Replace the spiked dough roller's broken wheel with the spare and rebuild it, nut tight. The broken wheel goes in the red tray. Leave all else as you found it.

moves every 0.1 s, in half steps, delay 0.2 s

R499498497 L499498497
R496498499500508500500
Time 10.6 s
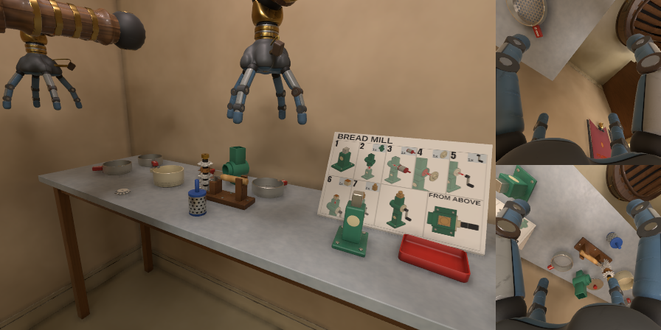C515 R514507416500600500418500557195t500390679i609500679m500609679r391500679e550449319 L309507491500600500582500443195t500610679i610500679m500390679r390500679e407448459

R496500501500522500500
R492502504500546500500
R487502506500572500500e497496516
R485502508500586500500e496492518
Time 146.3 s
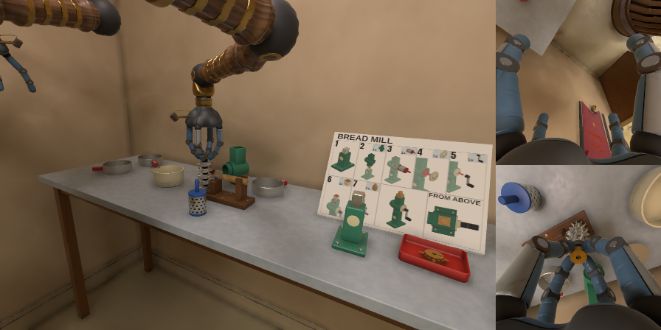C515 R464548475500600500529500596023t500478678i522500678m500521679r479500678e513464383 L280492471500600500582500443195t500610679i610500679m500390679r390500679e383435471

R499498497500574500500
R499498497500568500500r518496490e496506501
R499496496500564500500i481505490m495480490r518494490
R499496496500556500500
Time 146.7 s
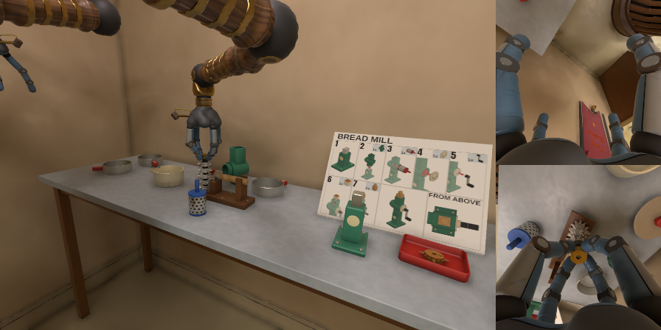C515 R464549475500600500579500561023t500479678i522498678m503521679r479503678e513465383 L280492471500600500582500443195t500610679i610500679m500390679r390500679e383435471

R501498496500492500500i481507489m492480489r518491490e494502504
hold
Ri481508490m492480489
hold
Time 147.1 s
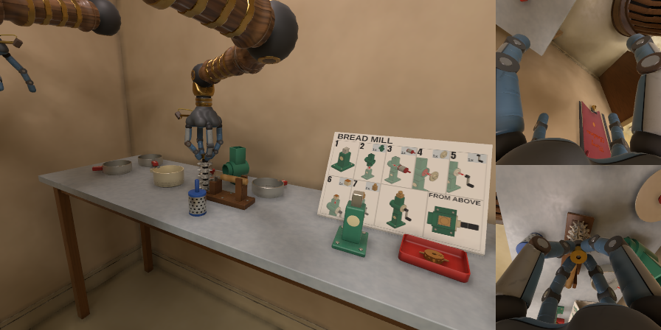C515 R464548475500600500587500549023t500478678i522498678m502521679r479501678e513465383 L280492471500600500582500443195t500610679i610500679m500390679r390500679e383435471

hold
R501498496502522501500
R501498496502544501500
R499498496500550500500t501513493i482508490m492480489r519491490
R499498496500550500500e494502504
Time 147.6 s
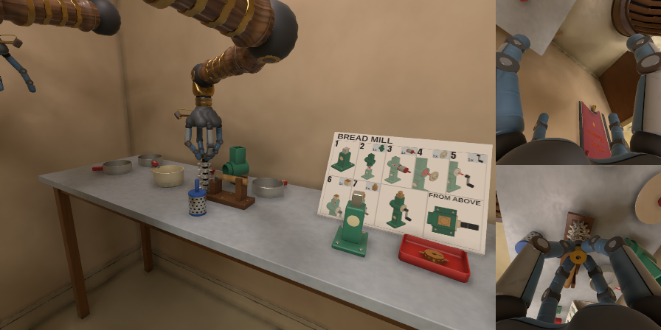C515 R464548475500600500590500544023t500478678i522498678m502521679r479502679e513465383 L280492471500600500582500443195t500610679i610500679m500390679r390500679e383435471

R501498496500552500500t501513493i482512490m488481489r519487489
R501498496499548502500
R499498497500530500500t501515492i484506491m485484490r520485488
hold
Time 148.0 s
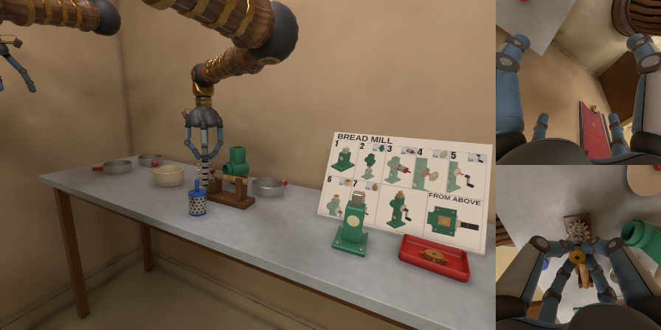C515 R464548475500600500600500508022t500477679i520501678m505519678r478504679e513466383 L280492471500600500582500443195t500610679i610500679m500390679r390500679e383435471

Rt501514492i483505490m491482489r520492488
hold
Rt501511495i487504493m496486493r515496492
R501498496t500503499i495501498m498495498r505498498
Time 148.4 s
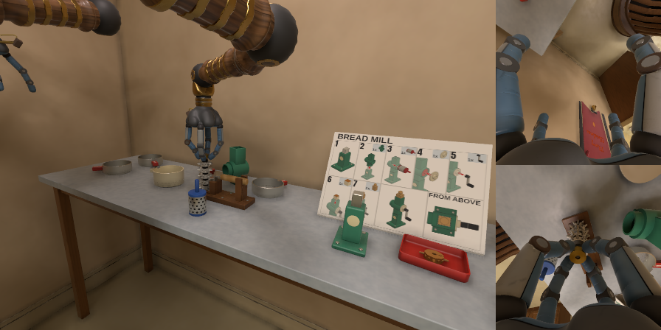C515 R464548475501600500600499496024t500478678i521501678m499521679r478499679e513466383 L280492471500600500582500443195t500610679i610500679m500390679r390500679e383435471

Rt500499500i501500500m500501500r499500500
Rt500499500r499499500
Rt500498500i501501500m499502500r498499500
Rt500498500i502501500m499502500r498499500
Rt500494500i505501500m499506500r494500500
Rt500494500i508500500m500507500r493500500
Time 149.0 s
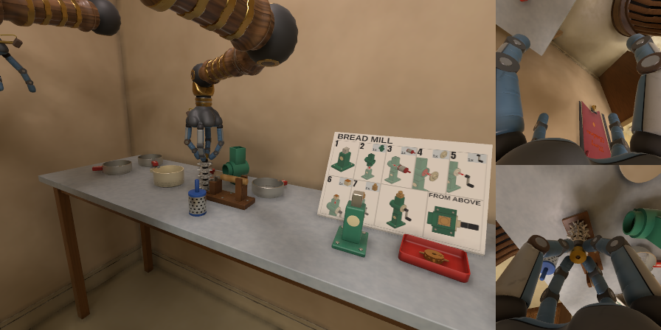C515 R464548475500600500600500495029t500475679i524501679m500524679r476499679e513466383 L280492471500600500582500443195t500610679i610500679m500390679r390500679e383435471

Ri506499500r495501500
hold
R499496497
R499482497
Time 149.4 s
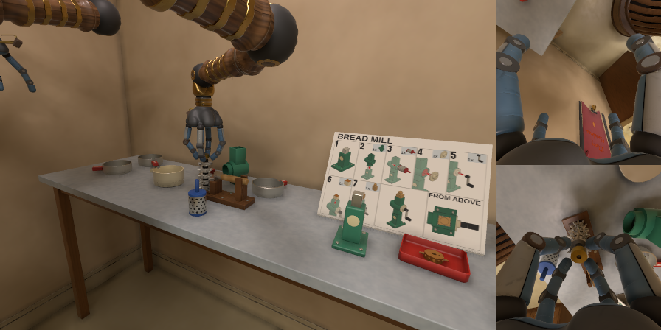C515 R464548475500600500600500494040t500470679i530501679m499529679r470499679e513466383 L280492471500600500582500443195t500610679i610500679m500390679r390500679e383435471

R501466496t500498499i502500500m501502499r498500499e499480504
R501444492t500493499i507500500m501508499r492500499e504466499
R494426486t500491500i508500500m500509500r491500500e504464499
R482418465i507500500e514462490
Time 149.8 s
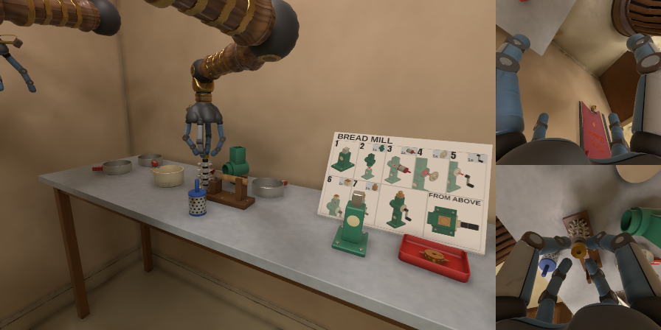C515 R464545475501600500600499494042t500469679i531500679m500531679r469500679e513464383 L280492471500600500582500443195t500610679i610500679m500390679r390500679e383435471

R470422444e520462483
R463440431e521472481
R463460427499500502500e519486481
R469480440e512498489
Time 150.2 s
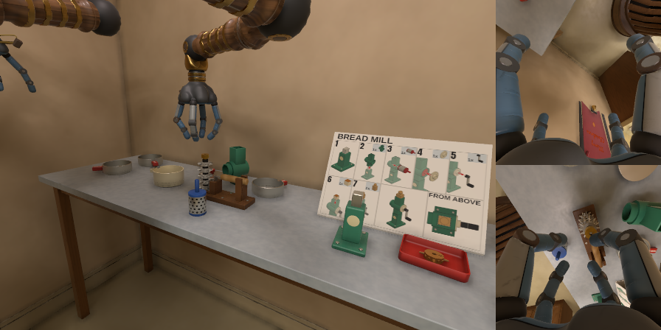C515 R459527466501600501600499494060t500460679i539500679m500539679r461500679e518455380 L280492471500600500582500443195t500610679i610500679m500390679r390500679e383435471

R481492460e506502496
R490500480
hold
hold
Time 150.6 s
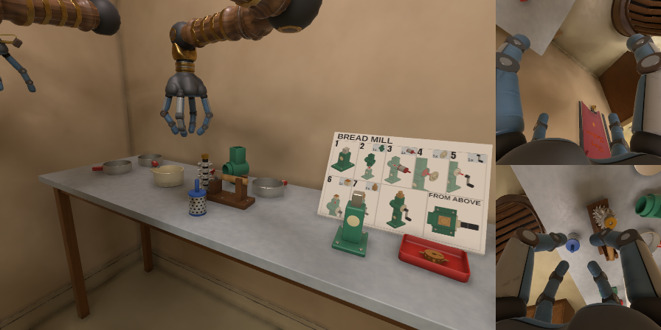C515 R453523456500600501600500495060t500460679i540500679m500539679r461500679e521452376 L280492471500600500582500443195t500610679i610500679m500390679r390500679e383435471

hold
hold
hold
hold
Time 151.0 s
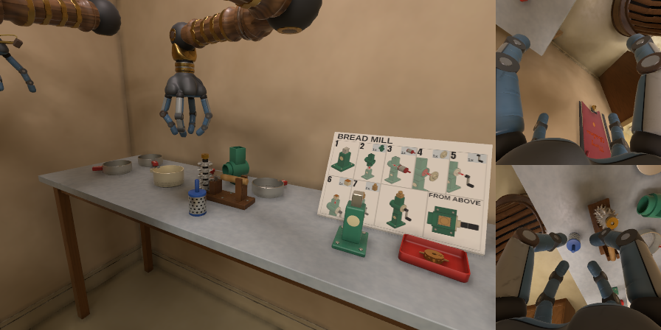C515 R453523455500600500600500495060t500460679i540500679m500539679r461500679e522453376 L280492471500600500582500443195t500610679i610500679m500390679r390500679e383435471

hold
hold
hold
hold
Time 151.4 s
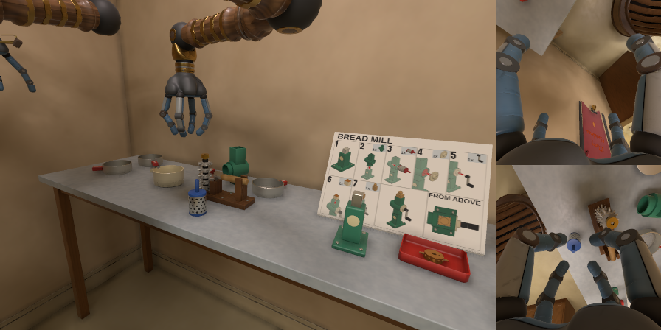C515 R453523455500600500600500495060t500460679i540500679m500539679r461500679e522453376 L280492471500600500582500443195t500610679i610500679m500390679r390500679e383435471

hold
hold
hold
hold
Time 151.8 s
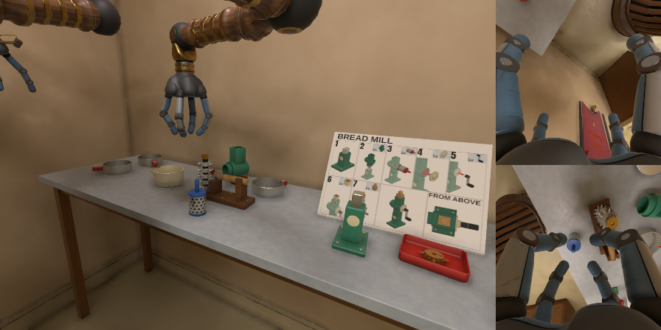C515 R453523455500600500600500495060t500460679i540500679m500539679r461500679e522453376 L280492471500600500582500443195t500610679i610500679m500390679r390500679e383435471

done
